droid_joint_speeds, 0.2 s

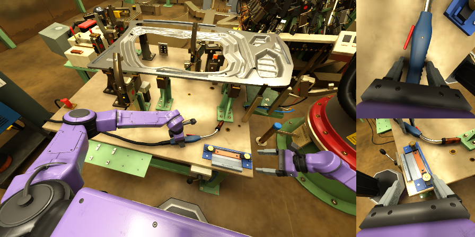R joints 69 87 82 108 121 56 -105, 422 -289 98, 13 73 -67, 98 -17 0, 80. L joints 69 38 84 98 50 75 -24, 481 88 18, 7 -17 -98, -92 -40 0, 58. Torso joints 677. Base. Head 14 53. Camera 122 18 705, 58 15 -80, 24 -97 0

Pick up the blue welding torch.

[0.00, 0.00, 0.00, 0.00, 0.00, 0.00, 0.01, 0.15, 0.00, 0.00, 0.00, 0.00, 0.00, 0.00, 0.00, 0.38, 0.000, 0.000, 0.000, 0.00, 0.00, 0.00]
